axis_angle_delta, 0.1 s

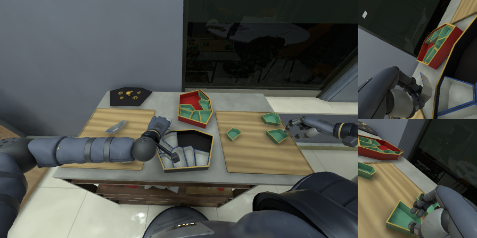R 318 -615 878, 23 21 -95, 96 11 26, 14, tips 15 32 124, 24 61 126, 6 61 125, -10 40 66, -22 39 60. L 489 -40 883, 49 5 -87, -68 65 -34, 0, tips 15 -40 124, 24 -53 125, 6 -54 126, -10 -43 56, -22 -42 51. Base. Head -16 49. Camera 125 -21 1371, 63 -18 -75, -27 -96 0

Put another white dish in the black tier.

right position: -0.4 0.2 -0.6; rotation: 0.19 -0.39 0.90 6.9; gripper: 1.3; thumb: 0.0 0.1 0.0; index: 0.0 0.0 0.0; middle: 0.0 0.0 0.0; ring: 0.0 0.0 0.0; little: 0.0 0.0 0.0
left position: -1.3 -1.0 0.0; rotation: 0.01 0.02 -1.00 10.0; thumb: 0.2 -1.4 -0.5; index: -0.2 0.7 -0.3; middle: -0.1 0.7 -0.4; ring: 0.0 0.1 0.0; little: 0.1 0.1 0.1
base: 0.0 0.0 0.0
